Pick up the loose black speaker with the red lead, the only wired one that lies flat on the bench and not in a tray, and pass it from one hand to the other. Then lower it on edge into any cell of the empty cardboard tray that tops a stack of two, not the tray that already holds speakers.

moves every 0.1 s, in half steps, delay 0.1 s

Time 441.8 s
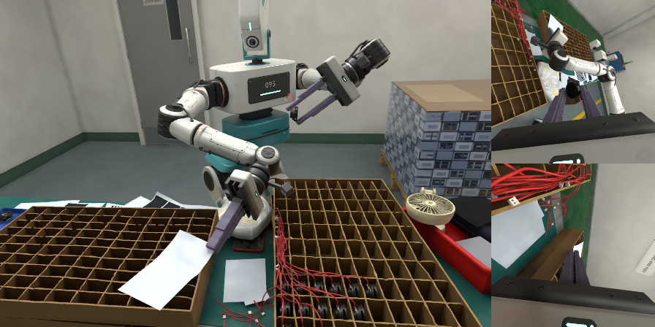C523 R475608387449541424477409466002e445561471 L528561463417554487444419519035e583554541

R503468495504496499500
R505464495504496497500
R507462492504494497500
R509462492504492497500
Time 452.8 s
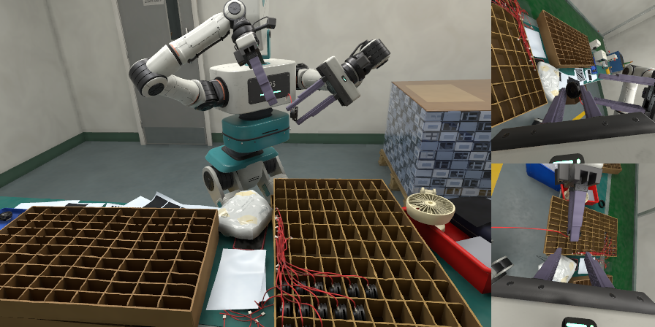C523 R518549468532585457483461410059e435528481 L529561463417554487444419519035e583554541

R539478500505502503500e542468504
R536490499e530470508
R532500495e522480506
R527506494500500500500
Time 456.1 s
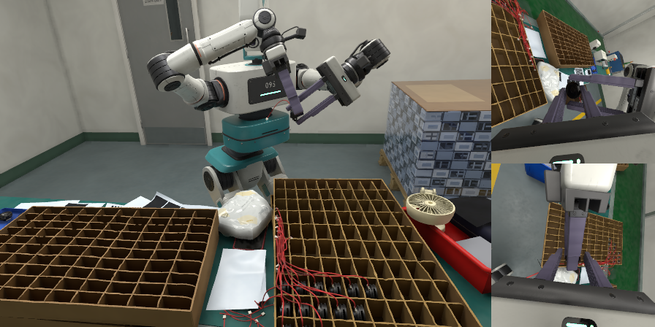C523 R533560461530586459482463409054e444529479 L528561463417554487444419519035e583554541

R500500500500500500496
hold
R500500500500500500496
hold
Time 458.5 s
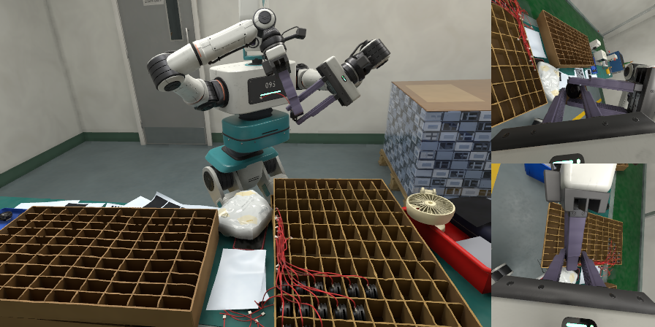C523 R533560461530586459482463409039e444529479 L528561463417554487444419519035e583554541

hold
hold
hold
hold
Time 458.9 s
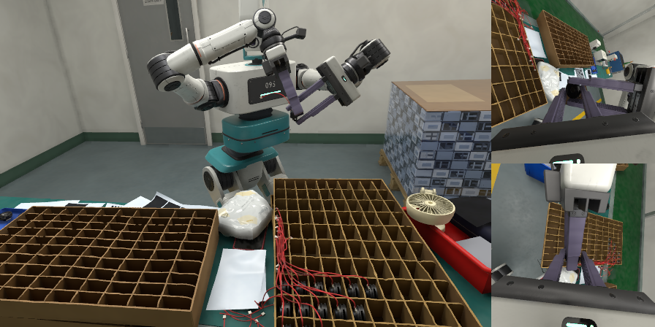C523 R533560461530586459482463409039e444529479 L528561463417554487444419519035e583554541

L500500500500500500511
hold
hold
hold
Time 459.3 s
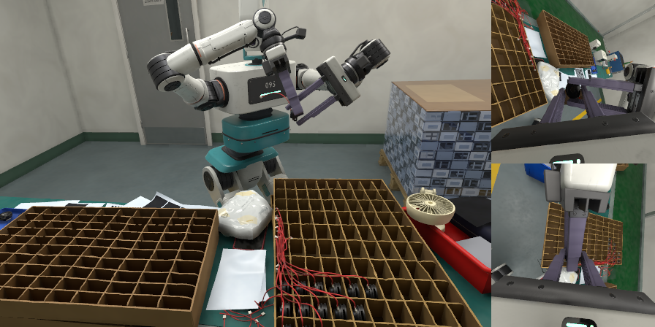C523 R533560461530586459482463409039e444529479 L528561463417554487444419519046e583554541

hold
L502500500
L504498501
L509494502
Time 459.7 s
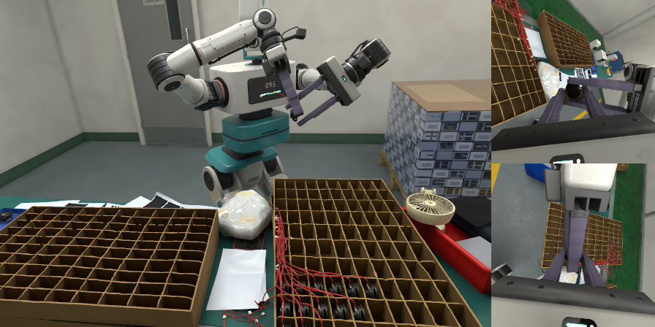C523 R533560461530586459482463409039e444529479 L529561463417554487444419519046e583554541

L515490503
L523484503
L529480504
L537478509500498500500
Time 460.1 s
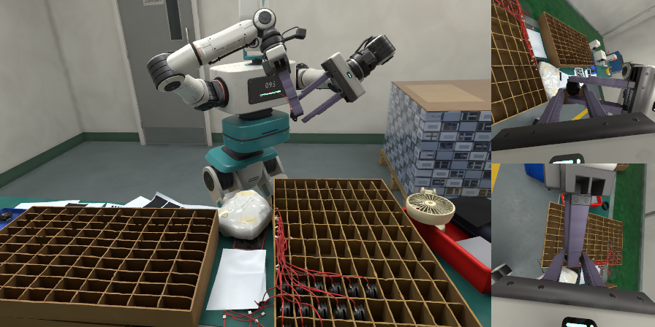C523 R533560461530586459482463409039e444529479 L534558464417554487444419519046e584551542

L540478514500496500500
R498500498500502500500 L542480524500492500500
R491500496500504500500 L540484537500486500500
R484500491500506498500 L541490549500480500500
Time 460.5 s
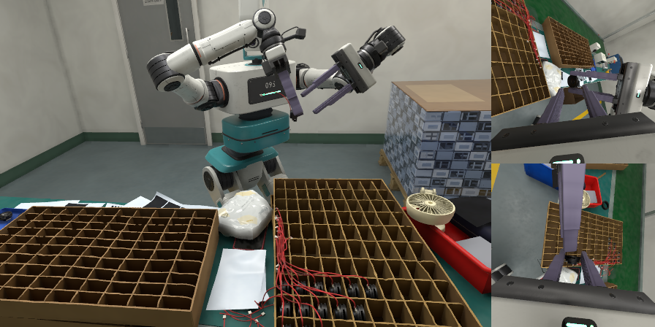C523 R532560461530586458481463409039e443529479 L542553469418554481443419515046e595556546

R472500483499510496500 L541494559500476502500
R460502476501514494500 L542496565500476502500
R449502470501518494500 L543496567500476500500
R442504465500522492500 L543496567502476500500e555540560
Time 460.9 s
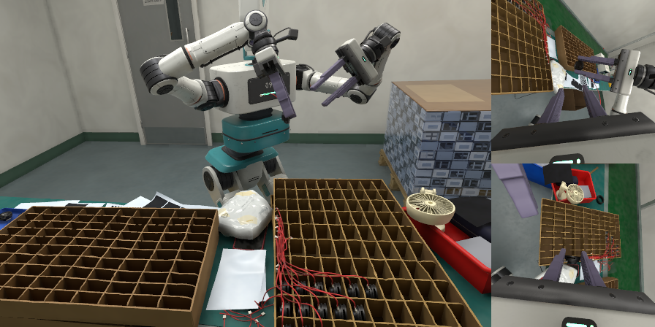C523 R524560456529585456470464412039e436532479 L552552482423554465441419505046e612569558

R437504460498526492500 L543496567502474502500e550536561
R436508456498530490500 L540496563500476502500e543528558
R435510454500532490500 L536496556500480500500
R433514453500532488500 L527496543502484500500
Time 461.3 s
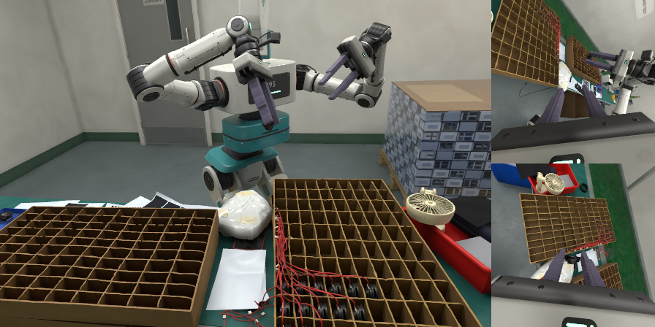C523 R510562447525582449449467421039e425537482 L561551496431554451441419494046e622575572

R433516451500534488500e455522518 L518498529502490500500
R434516450500534488500 L509498514
R434514450500534488500 L505500505500500502500
R433516451498534488500
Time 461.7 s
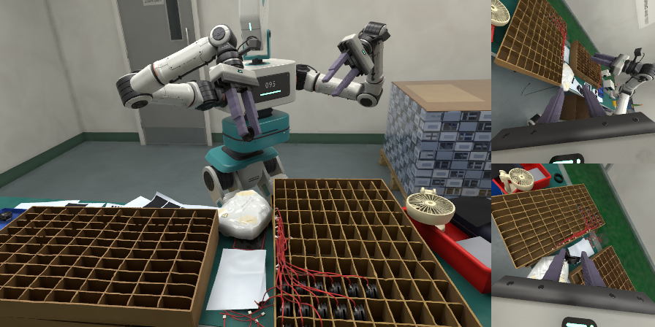C523 R496565436519580444428473436039e416543485 L563551500433554448442419490046e624576576

R431514451498536488500 L500500500500500500500
R431514453500536488500
R433514453500534488500
R433514451498534488500
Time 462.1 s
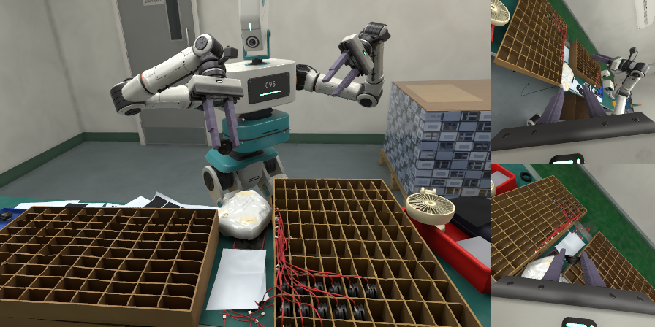C523 R481568425511578439412480458039e409548489 L563551500433554448442419490046e624576576

R433516453498534488500
R433516453500534488500
R433518455500534488500
R438522456498532488500
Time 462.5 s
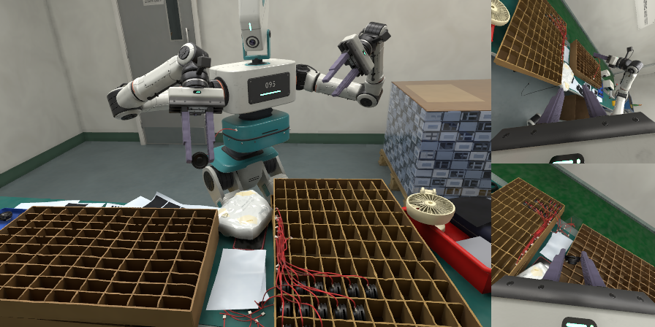C523 R466572415503577437402489482039e405552492 L563551500433554448442419490046e624576576

R442526459498530488500
R447532462498526490500
R452540467498522492500
R459546470499520494500
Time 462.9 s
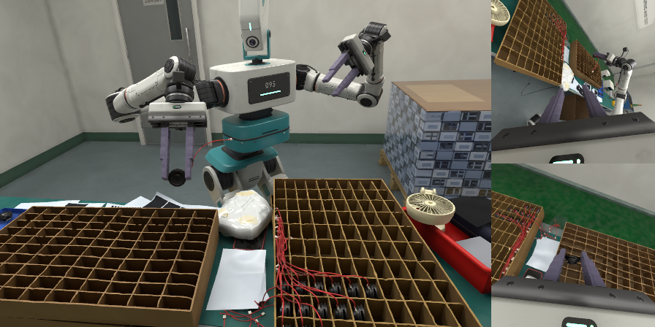C523 R454579407496577436400496502039e403555494 L563551500433554448442419490046e624576576

R468550474499516494500
R477548480499510496500
R485548487500506498500
R492544489500504498500
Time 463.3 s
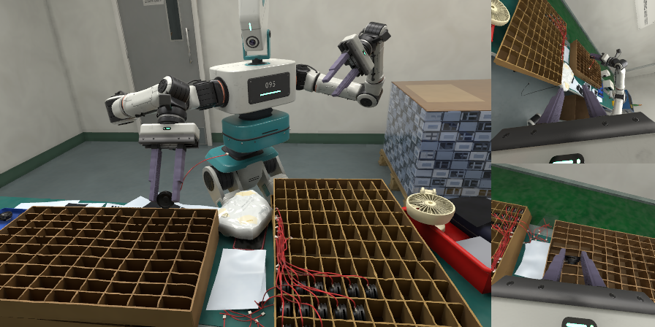C523 R449590402492577436401499511039e401557495 L563551500433554448442419490046e624576576

R497538495
R499528496
R500518498
R502508500
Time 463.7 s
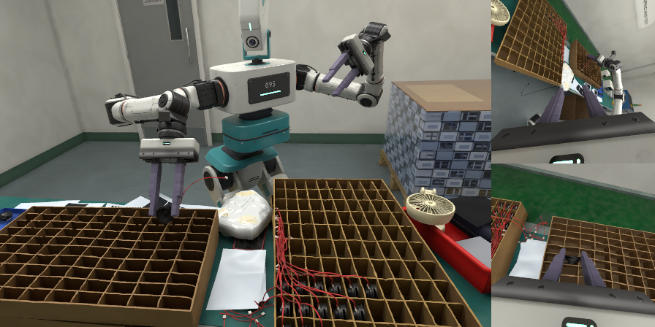C523 R448596401492577436401500512039e401558496 L563551500433554448442419490046e624576576

hold
R500500500
hold
R500500500
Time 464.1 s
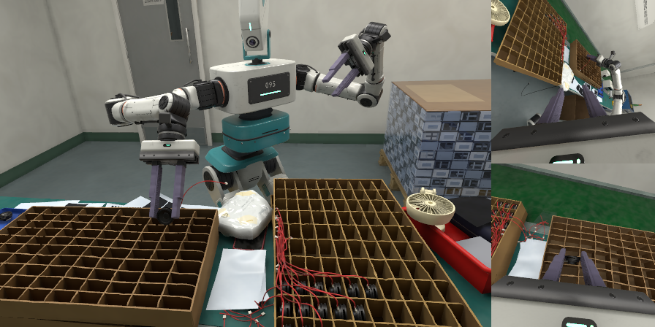C523 R448597401492577436401500512039e401558496 L563551500433554448442419490046e624576576

hold
hold
hold
hold
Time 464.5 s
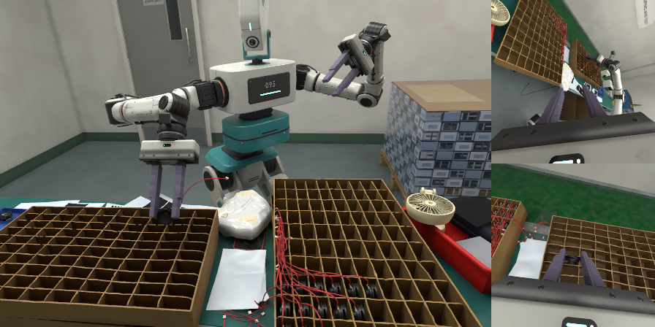C523 R448597401492577436401500512039e401558496 L563551500433554448442419490046e624576576

hold
hold
hold
hold
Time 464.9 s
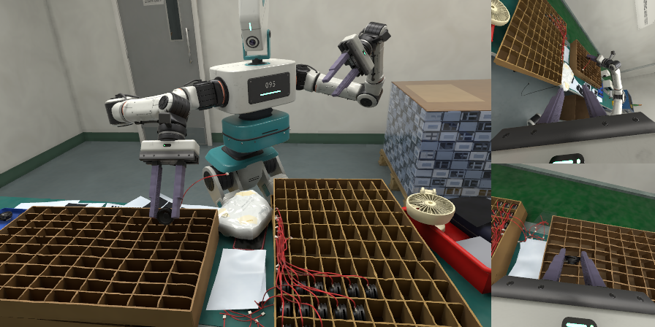C523 R448597401492577436401500512039e401558496 L563551500433554448442419490046e624576576

hold
hold
hold
R500506498
R499512496
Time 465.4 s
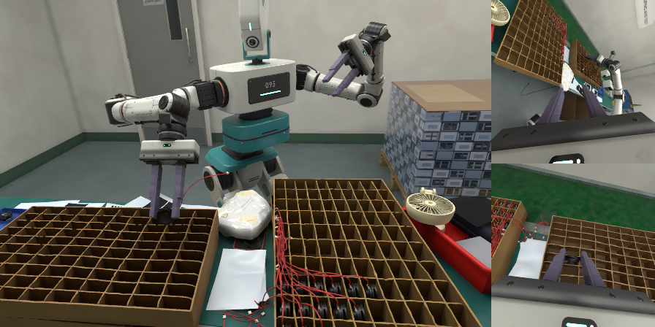C523 R448597401492577436401500512039e401558496 L563551500433554448442419490046e624576576

R498522492502500500500
R500528488
R499532486502500500500
R500534488
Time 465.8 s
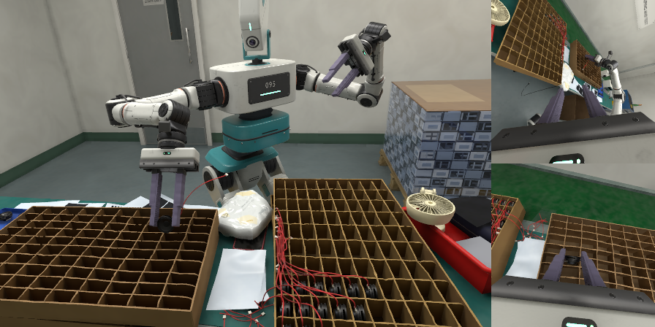C523 R448603399492578437401500512039e402558495 L563551500433554448442419490046e624576576

R498530492
R499526496
R498522498
R500520500
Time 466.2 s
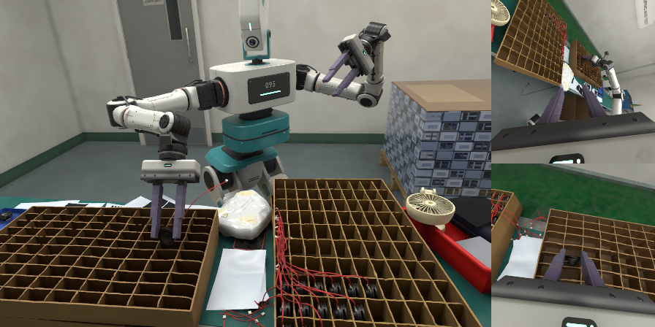C523 R448609397492578437401500512039e402559494 L563551500433554448442419490046e624576576

R500516500
R500512500
R500510500
hold
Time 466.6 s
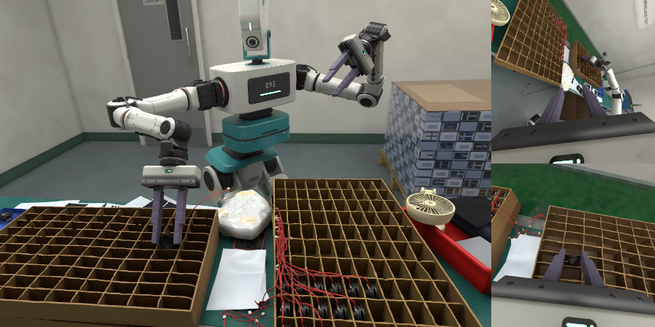C523 R448612397492578437401500512039e402560494 L563551500433554448442419490046e624576576

R500504500
hold
R500500500
hold
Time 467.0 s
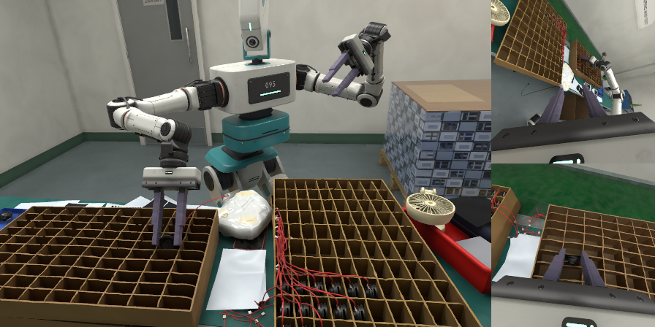C523 R448613397492578437401500512039e402560494 L563551500433554448442419490046e624576576

hold
R500500500502500500513
hold
R500500500500500500500
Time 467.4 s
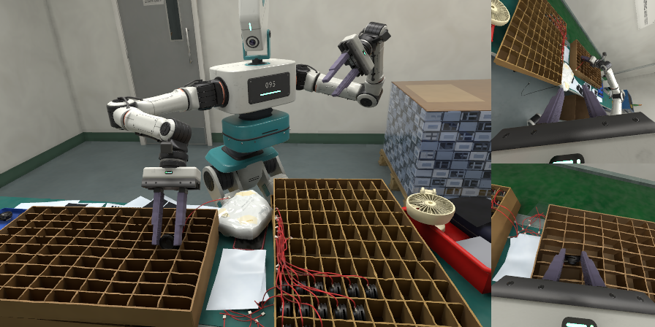C523 R448612397492578438401500512039e402560494 L563551500433554448442419490046e624576576

hold
hold
hold
hold
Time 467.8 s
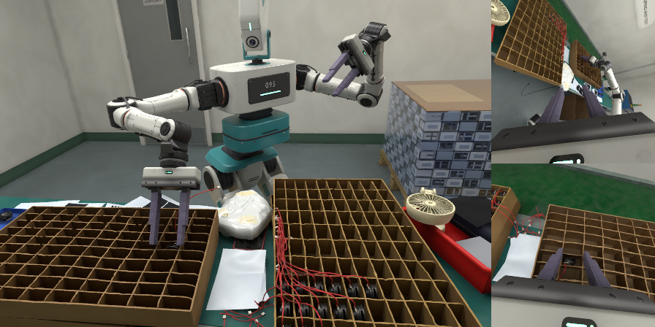C523 R448612397492578438401500512052e402560494 L563551500433554448442419490046e624576576

hold
R500498500
R500496502
R501492504
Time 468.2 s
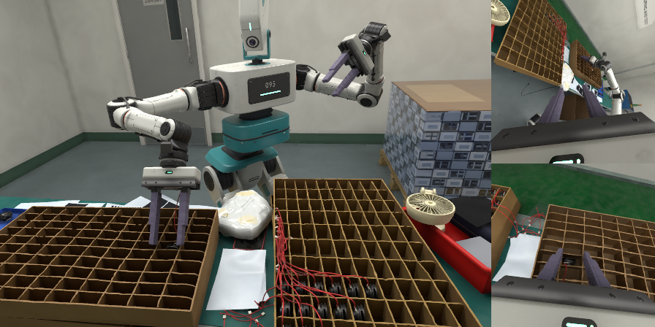C523 R448612397492578438401500512052e402560494 L563551500433554448442419490046e624576576

R500486508
R500480510
R502474512
R503468514
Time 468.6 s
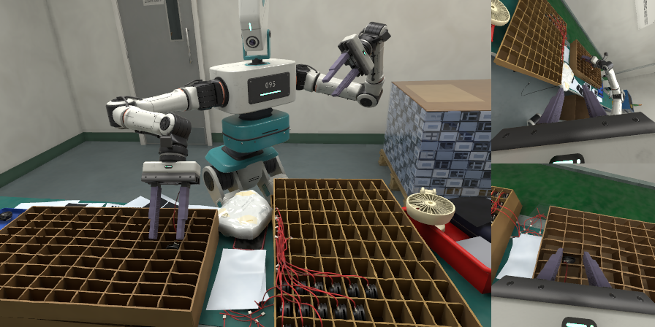C523 R448608400492578438401500512052e401559495 L563551500433554448442419490046e624576576

R504460518
R503452522
R504442528
R505434532
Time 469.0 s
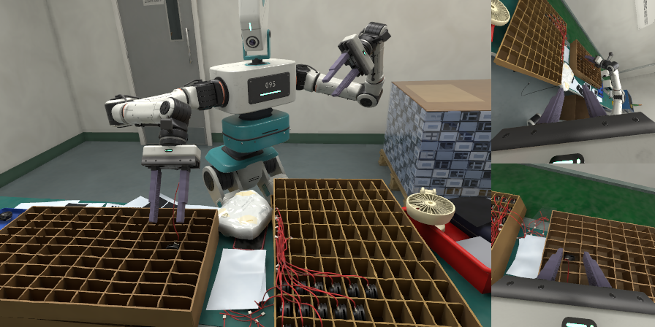C523 R449598404492578438401500512052e400558497 L563551500433554448442419490046e624576576

R503430532
R503430532
R505428532
R505430532
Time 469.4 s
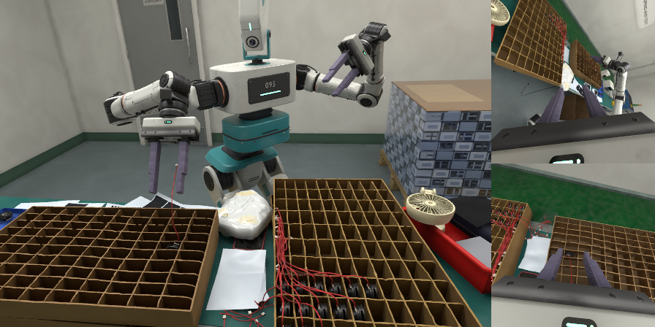C523 R450582412493578438401500512052e400557497 L563551500433554448442419490046e624576576

R504438530
R503450524
R501464516
R500480508
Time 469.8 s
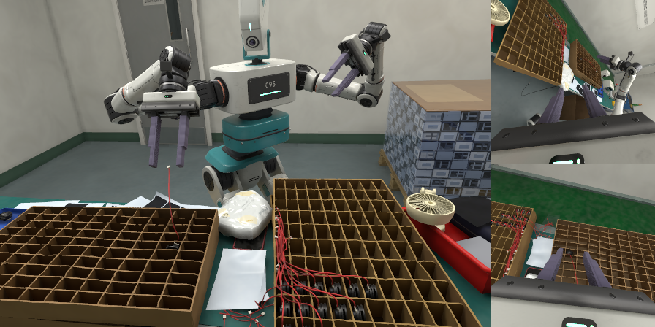C523 R450571417492578438401500512052e401555496 L563551500433554448442419490046e624576576

R501492504
hold
hold
hold
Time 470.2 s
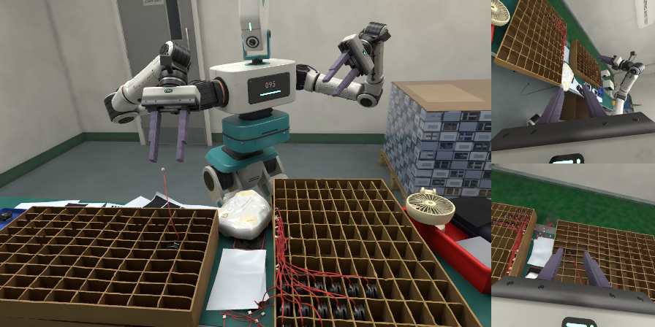C523 R450570417492578438401500512052e401555495 L563551500433554448442419490046e624576576

hold
hold
hold
hold
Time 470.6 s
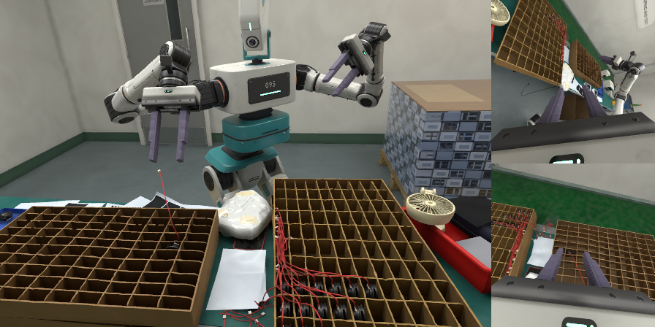C523 R450570417492578438401500512052e401555495 L563551500433554448442419490046e624576576

hold
hold
hold
hold
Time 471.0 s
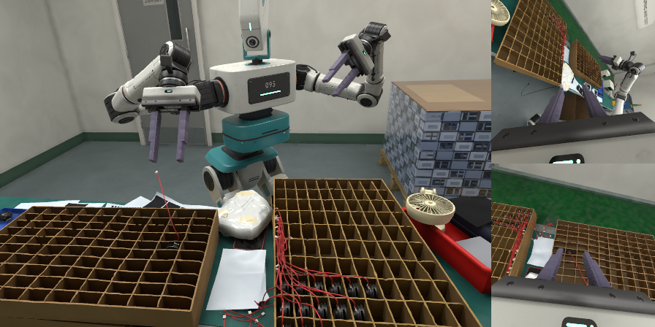C523 R450570417492578438401500512052e401555495 L563551500433554448442419490046e624576576

hold
hold
hold
hold
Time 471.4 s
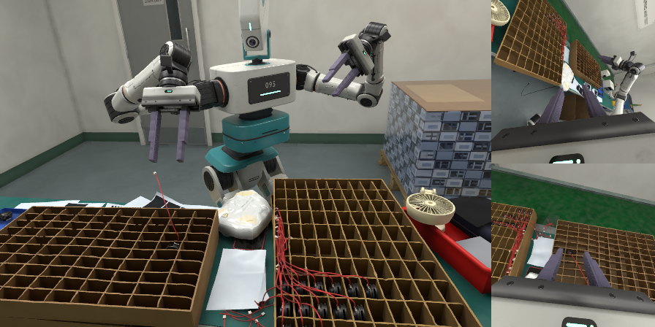C523 R450570417492578438401500512052e401555495 L563551500433554448442419490046e624576576

hold
hold
hold
hold
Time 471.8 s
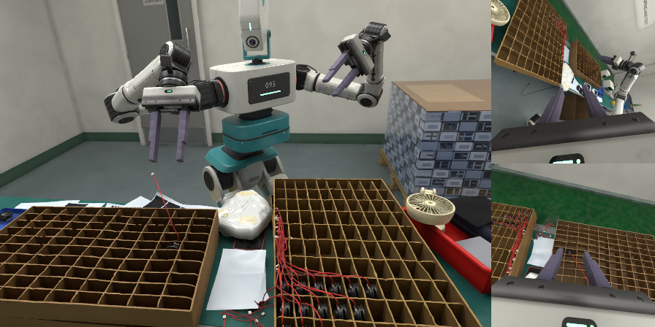C523 R450570417492578438401500512052e401555495 L563551500433554448442419490046e624576576

hold
hold
hold
hold
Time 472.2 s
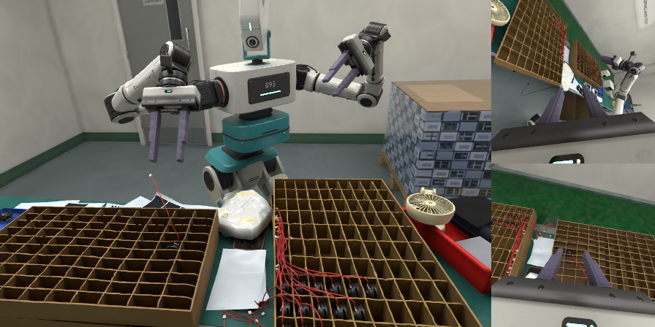C523 R450570417492578438401500512052e401555495 L563551500433554448442419490046e624576576

hold
hold
hold
hold
